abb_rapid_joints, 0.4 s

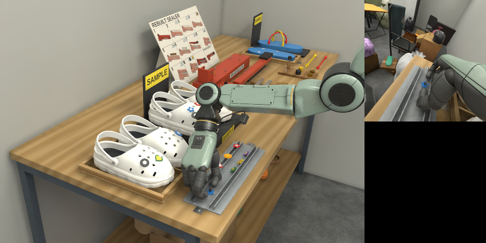R joints -13 24 56 41 -90 -82, 510 244 -18, -25 1 -97, -11 99 4, 21, tips 22 28 128, 23 84 130, 8 52 89, -13 48 80. Torso joints 771. Base. Camera 76 963 644, 52 -71 -47, -80 -60 2
MoveAbsJ [-13.1,24.4,56.2,40.7,-89.8,-82.5], vmax, fine, tool0;
g_MoveTo 20.9;
Set_thumb [22.4,28.2,128.1];
Set_index [22.8,83.9,130.1];
Set_middle [8.3,52.5,89.2];
Set_ring [-13.0,48.2,80.0];
Set_torso [771.5];
Set_base [0.0,0.0,0.0];

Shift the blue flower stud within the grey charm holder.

MoveAbsJ [-13.1,24.8,55.0,40.6,-89.0,-83.2], vmax, fine, tool0;
g_MoveTo 20.7;
Set_thumb [21.9,28.1,129.1];
Set_index [22.8,83.1,130.0];
Set_middle [8.3,52.5,89.3];
Set_ring [-13.1,48.2,80.1];
